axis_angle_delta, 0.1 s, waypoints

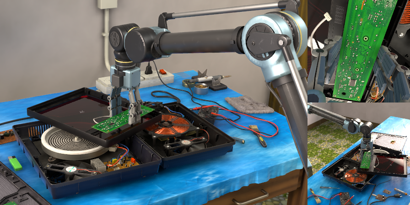R 857 532 113, 1 -1 -100, -59 -81 0, 65. Camera -644 451 772, 92 -1 -38, 1 -100 4

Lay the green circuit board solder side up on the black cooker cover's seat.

position: 0.0 -0.1 -0.8; rotation: 0.08 0.02 -1.00 0.9; gripper: 5.5
